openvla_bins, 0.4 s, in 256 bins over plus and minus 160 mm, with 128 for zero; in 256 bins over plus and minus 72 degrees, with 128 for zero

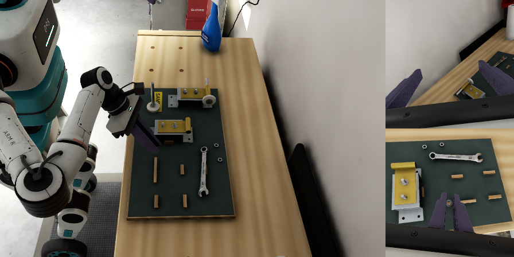R -111 51 973, 48 65 59, -19 74 -65, 14. L -80 -427 1010, 78 63 -4, -58 69 -44, 128. Base. Camera 1747, 5 -65 -76

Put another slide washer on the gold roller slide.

141 70 165 130 107 90 22 128 128 128 128 128 128 255 128 128 128
